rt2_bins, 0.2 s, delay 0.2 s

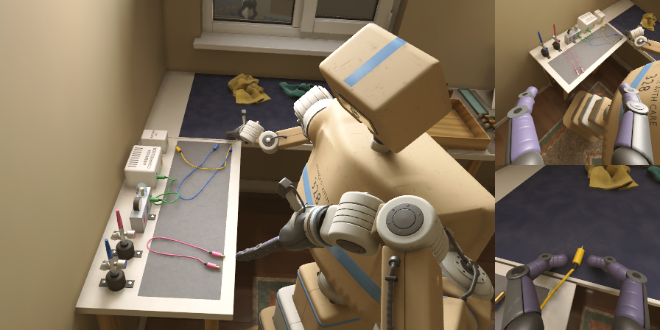R 98 -747 15, -5 -82 -57, -100 6 0, 28, tips 0 -22 130, 0 22 131. L 268 87 389, 24 -66 -71, -85 -50 18, 126, tips 0 75 146, 0 -74 147. Base. Camera 471 553 945, -24 -74 -63, -96 26 6

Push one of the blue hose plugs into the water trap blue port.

0 156 150 132 129 128 137 199 128 128 128 128 128 128 128 128 128 128 128 128 0 128 128 128 128 128 128 128 128 128
